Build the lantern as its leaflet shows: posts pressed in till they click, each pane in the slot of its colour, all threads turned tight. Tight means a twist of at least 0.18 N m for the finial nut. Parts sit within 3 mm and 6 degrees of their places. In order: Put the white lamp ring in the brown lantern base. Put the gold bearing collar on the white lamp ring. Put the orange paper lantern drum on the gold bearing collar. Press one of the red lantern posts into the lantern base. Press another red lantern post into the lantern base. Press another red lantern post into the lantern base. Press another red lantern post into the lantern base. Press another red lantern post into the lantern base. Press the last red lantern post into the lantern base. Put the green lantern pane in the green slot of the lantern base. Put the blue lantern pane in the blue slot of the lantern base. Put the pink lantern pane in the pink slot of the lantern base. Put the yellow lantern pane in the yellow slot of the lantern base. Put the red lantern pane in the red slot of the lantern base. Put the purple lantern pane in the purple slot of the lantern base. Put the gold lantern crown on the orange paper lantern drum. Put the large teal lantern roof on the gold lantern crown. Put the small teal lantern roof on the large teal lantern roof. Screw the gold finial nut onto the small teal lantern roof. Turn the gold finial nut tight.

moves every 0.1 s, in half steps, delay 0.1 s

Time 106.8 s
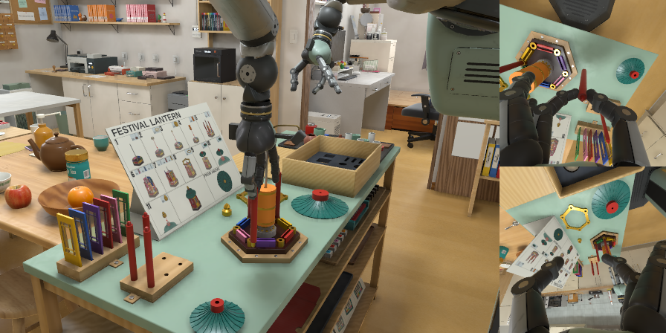C519 R541541564467587463575500434059t500461645i523602630m500537646r477602629e635472564 L506575445501600503466503406007t500513644i523422645m500488645r477418644e480468384

L578490595e530502609
L560494593501496499500e534502599
L541500581501494499500
L527510555501496499500
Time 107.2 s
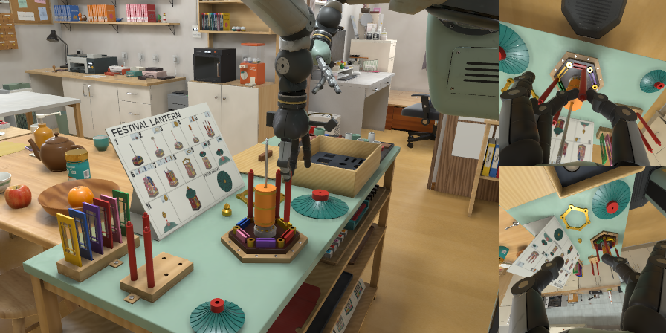C519 R541542564467587463575500434059t500461645i523602630m500537646r477602629e635471564 L522574462501600504463504407007t500513644i523422645m500488645r477419644e486468407

L513520527
L506520508
L501512501501498501500
hold
